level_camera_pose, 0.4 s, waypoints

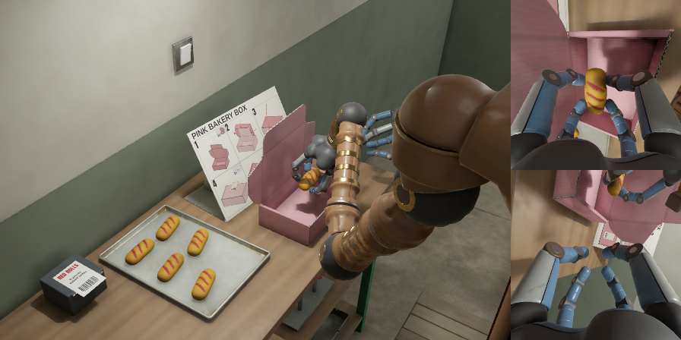R 372 935 1504, -82 56 14, -27 -58 77, 42, tips 0 -31 179, 30 0 179, 0 30 179, -30 0 179. L 174 978 1365, -32 91 26, 94 26 23, 56, tips 0 37 179, 39 0 179, 0 -39 179, -39 0 179. Base. Camera 1936, 0 57 82, 100 0 0
R593734626418556514473442577042t500500500i500500500m500500500r500500500 L544745591468591526594526523056t500500500i500500500m500500500r500500500 B500500500

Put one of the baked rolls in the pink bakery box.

Rt500500499 L546745595472593525595523521055t500499500i499500500
